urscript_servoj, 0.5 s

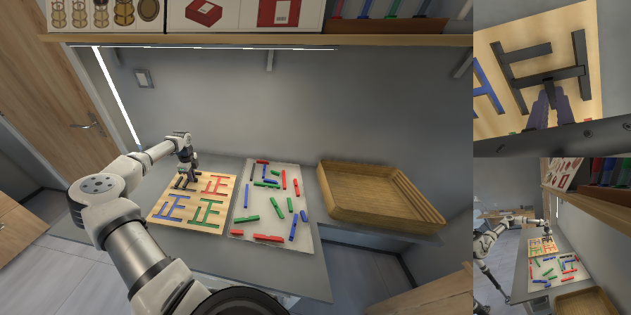R joints -61 100 106 75 74 78 -94, 797 252 40, 0 -3 -100, 99 -12 0, 13. Torso joints 616. Base. Head 3 38. Camera 256 5 600, 79 4 -62, 5 -100 0
servoj([-1.0595, 1.7486, 1.8465, 1.3059, 1.2919, 1.3536, -1.6346])
rq_move(225)
set_torso([0.616])
set_base([0.000, 0.000, 0.0000])
set_head([0.0519, 0.6637])

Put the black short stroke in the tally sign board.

servoj([-1.0605, 1.7400, 1.8535, 1.3096, 1.2995, 1.3430, -1.6374])
rq_move(200)
set_base([0.000, 0.000, 0.0001])
